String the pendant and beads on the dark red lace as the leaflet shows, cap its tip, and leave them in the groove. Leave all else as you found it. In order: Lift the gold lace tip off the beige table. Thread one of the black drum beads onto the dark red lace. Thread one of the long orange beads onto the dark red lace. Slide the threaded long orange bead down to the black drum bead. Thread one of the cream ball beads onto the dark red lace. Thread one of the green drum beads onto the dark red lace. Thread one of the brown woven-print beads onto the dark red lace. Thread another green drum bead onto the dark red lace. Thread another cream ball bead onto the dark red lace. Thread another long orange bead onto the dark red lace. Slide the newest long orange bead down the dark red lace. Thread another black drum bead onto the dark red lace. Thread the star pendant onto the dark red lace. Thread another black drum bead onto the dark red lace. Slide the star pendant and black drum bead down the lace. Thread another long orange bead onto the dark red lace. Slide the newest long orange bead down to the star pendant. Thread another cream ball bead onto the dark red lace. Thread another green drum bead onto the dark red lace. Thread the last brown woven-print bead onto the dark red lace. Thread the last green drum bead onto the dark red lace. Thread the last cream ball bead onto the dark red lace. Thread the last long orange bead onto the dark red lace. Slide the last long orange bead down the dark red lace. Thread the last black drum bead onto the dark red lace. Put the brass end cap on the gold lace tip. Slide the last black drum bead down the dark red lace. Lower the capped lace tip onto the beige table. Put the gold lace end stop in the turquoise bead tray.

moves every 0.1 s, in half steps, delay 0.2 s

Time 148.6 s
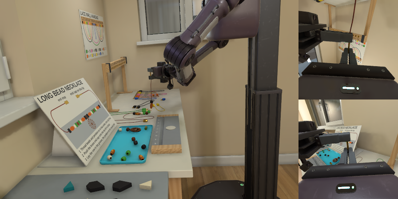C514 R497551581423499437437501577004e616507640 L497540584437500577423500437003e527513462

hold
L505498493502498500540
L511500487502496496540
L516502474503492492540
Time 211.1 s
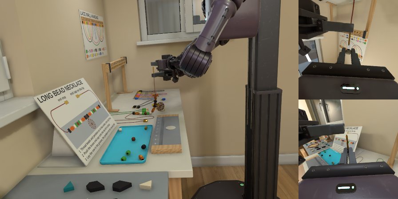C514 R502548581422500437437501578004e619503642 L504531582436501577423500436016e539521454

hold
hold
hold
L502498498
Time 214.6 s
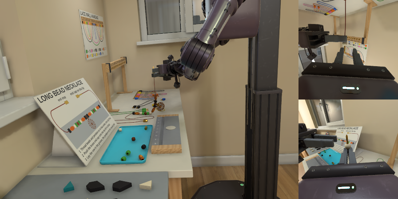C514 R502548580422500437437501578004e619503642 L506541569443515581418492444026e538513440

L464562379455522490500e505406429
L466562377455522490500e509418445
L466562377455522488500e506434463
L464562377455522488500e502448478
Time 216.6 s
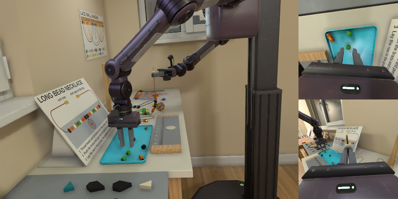C514 R502548580422500437437501578004e619503642 L472595456500600500404500529026e522477429

hold
hold
hold
L502506502
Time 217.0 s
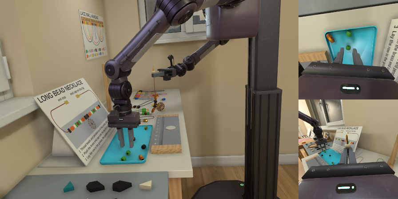C514 R502548580422500437437501578004e619503642 L471595456500600500404500530026e522477429

L504516502
L504528502498500500500
L504534502
L502528502
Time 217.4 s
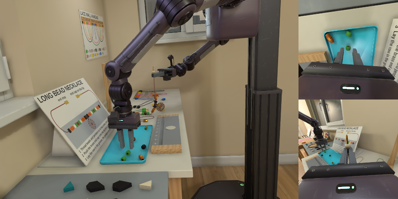C514 R502548580422500437437501578004e619503642 L472597456500600500404500529026e522478430

L502520502
hold
L502502500500500502483
hold
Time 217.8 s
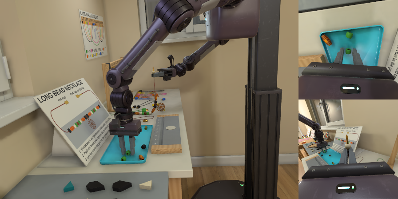C514 R502548580422500437437501578004e619503642 L472603456500600499404501530026e521482433

hold
hold
L502498500
hold
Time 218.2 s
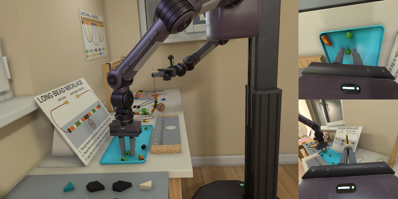C514 R502548580422500437437501578004e619503642 L472604456500600499404500530024e521483433

L502496500
L502488500
L502476502502500500500
L508458515506498501500
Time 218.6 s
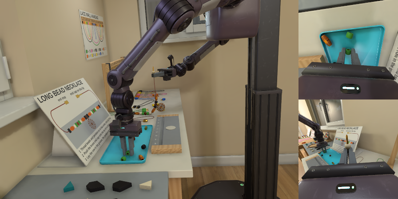C514 R502548580422500437437501578004e619503642 L472604456500600499404500530017e521482433

L514444537512494503500
L523442570524488504500e521476466
L530446600535484505500e529482463
L535446613539482506500e535492462
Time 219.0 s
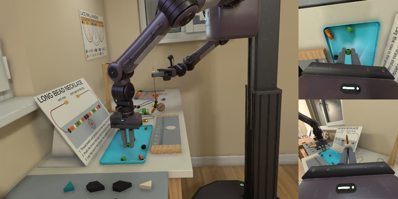C514 R502548580422500437437501578004e619503642 L473595460498600504404497527017e524478427

L536442619541480508500e539500464
L536440621543480510500e535502470
L536440619543480510500
L536438621543480508500
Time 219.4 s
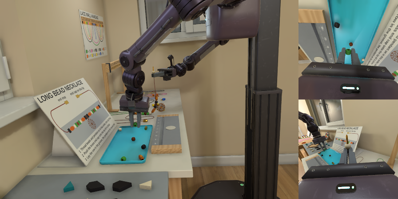C514 R502548580422500437437501578004e619503642 L480583484491595531402487511017e531476419

L536438619543480508500
L535438617543480510500
L535436617543480510500e504524504
L535436617543480510500
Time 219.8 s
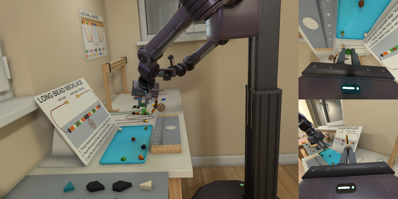C514 R502548580422500437437501578004e619503642 L488569511478579557402480491017e538478415

L535436617543480510500
L535436615543480508500
L535434613543480510500
L535434611543480510500e484580566
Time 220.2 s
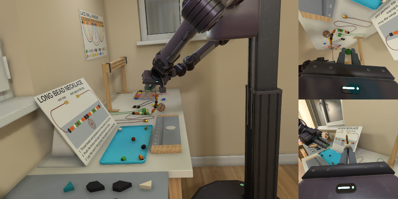C514 R502548580422500437437501578004e619503642 L495555537464556575407480469017e538486417

L535436611541480510500e486588586
L533440607539480510500e498594599
L526446598539480508500e508590608
L508462580533484507500
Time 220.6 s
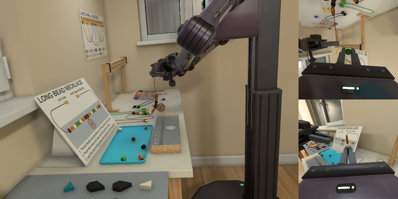C514 R502548580422500437437501578004e619503642 L503541562449528582414488450017e535503431

L490482561525488508500
L482494540517492504500
L484498522510494503500
hold
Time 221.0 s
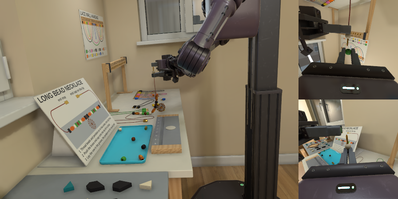C514 R502548581422500437437501578004e619503642 L504532581438505579421498438017e537518452

L502500500
hold
hold
hold
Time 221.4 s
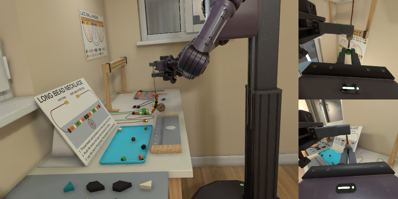C514 R502548580422500437437501578004e619503642 L502532584436500577423500436017e538521456

hold
hold
L502498498
hold
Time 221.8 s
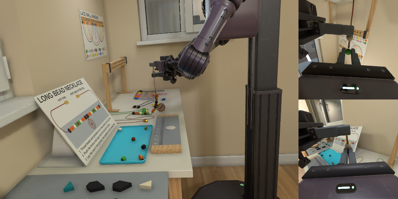C514 R502548580422500437437501578004e619503642 L502532584436500577423500436017e538521456

L504502498
L504506498
L504510496
L504514496
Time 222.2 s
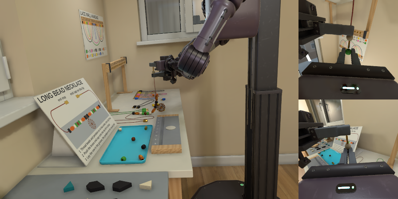C514 R502548580422500437437501578004e619503642 L502533584436500577423500436017e538521456

L502512498
L502508498
L502504498
hold
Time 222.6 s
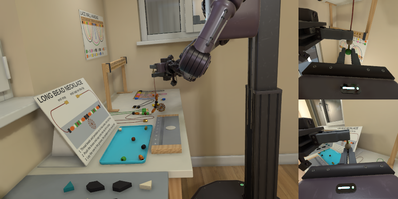C514 R502548580422500437437501578004e619503642 L502535583436500577423499436017e539521457

hold
L502500498500500500510
L502498498500500500506
L502498498
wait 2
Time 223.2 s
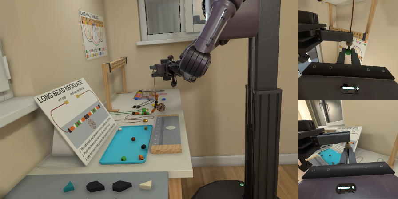C514 R502548580422500437437501578004e619503642 L502536584436501577423500436017e539522457

hold
L502496496
L504494496498502502500
hold
